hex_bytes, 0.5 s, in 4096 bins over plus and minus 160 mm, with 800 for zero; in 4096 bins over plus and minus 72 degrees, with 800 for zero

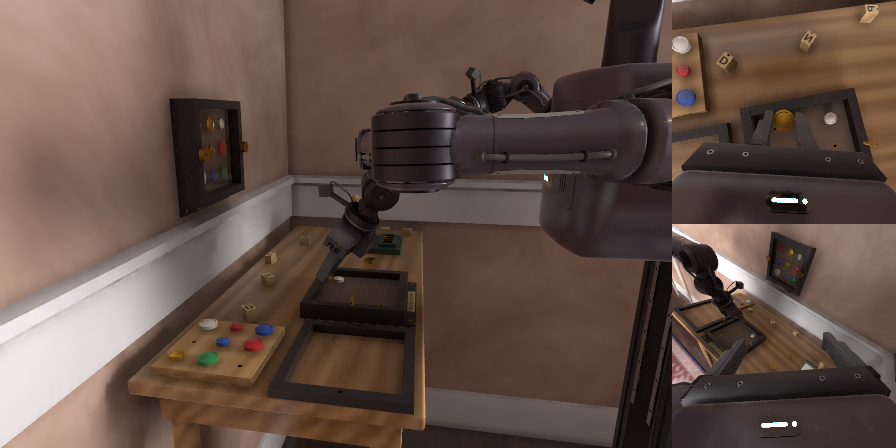R 235 33 1129, -87 36 -34, -45 -31 84, 110. L -19 309 834, -48 85 23, 43 0 90, 30. Base. Camera 383, 0 25 97, 100 0 0

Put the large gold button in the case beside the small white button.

8047FD80180080080000075298B9267EE7FB82AFCB800800800
